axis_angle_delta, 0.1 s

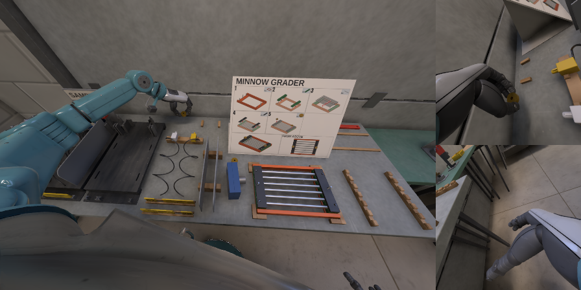R 212 -399 783, 84 22 -49, 0 -91 -42, 96, tips 15 -12 123, 21 106 124, 4 106 125. L 584 340 933, 15 4 -99, -71 70 -8, 19, tips 15 -29 124, 24 -62 125, 6 -63 125. Base. Head 18 52. Camera 135 24 1369, 58 19 -79, 32 -95 0

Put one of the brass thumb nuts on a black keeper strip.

right position: 0.0 0.0 0.0
left position: -2.9 -0.9 3.0; rotation: 0.15 -0.99 -0.06 8.6; gripper: 0.4; thumb: 0.2 -1.6 -0.4; index: -0.1 0.8 -0.2; middle: 0.0 0.7 -0.2
base: 0.0 0.0 0.0
head: -0.1 0.0
